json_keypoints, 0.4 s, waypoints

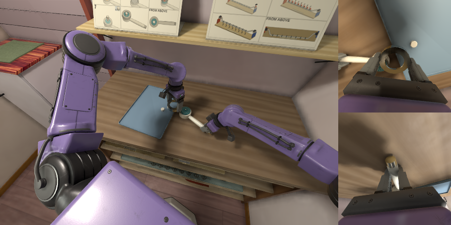R 541 94 18, 10 41 -91, -97 22 0, 22. L 544 290 79, 0 0 -100, 34 94 0, 76. Base. Head 33 51. Camera 113 42 623, 53 34 -78, 55 -84 0
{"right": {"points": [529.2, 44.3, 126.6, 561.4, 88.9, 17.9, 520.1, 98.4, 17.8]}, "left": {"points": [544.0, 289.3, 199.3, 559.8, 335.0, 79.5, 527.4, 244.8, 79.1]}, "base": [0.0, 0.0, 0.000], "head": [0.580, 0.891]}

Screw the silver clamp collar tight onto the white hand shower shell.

{"right": {"points": [529.6, 44.2, 125.0, 555.7, 90.1, 16.2, 526.7, 96.8, 16.2]}, "left": {"points": [572.1, 231.0, 198.8, 572.3, 273.9, 78.9, 571.2, 188.3, 78.7]}, "base": [-0.1, 0.0, 0.000], "head": [0.579, 0.891]}
